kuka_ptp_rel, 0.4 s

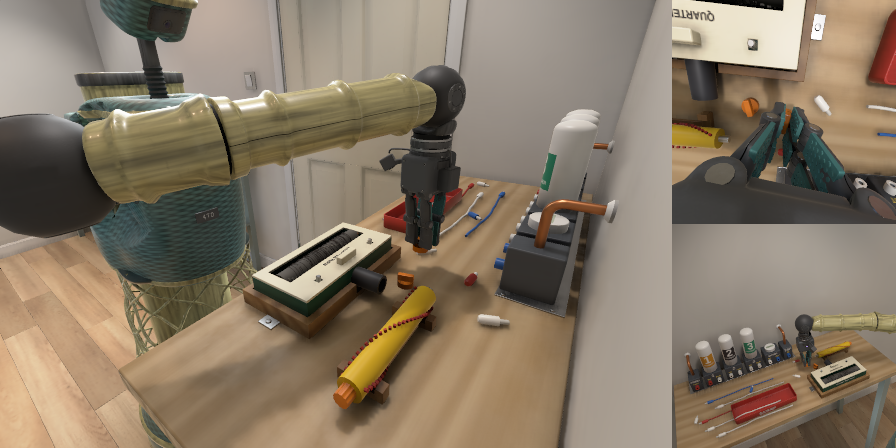R joints 103 11 92 87 103 95 -100, 718 174 76, 0 0 -100, 6 100 0, 9. Torso joints 444. Camera 984 -297 335, -66 63 -41, 70 71 -3

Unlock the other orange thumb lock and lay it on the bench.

PTP_REL {A1 -1.61, A2 -0.25, A3 -2.03, A4 0.19, A5 -1.38, A6 -2.25, A7 5.69}
GRIP(0.3)
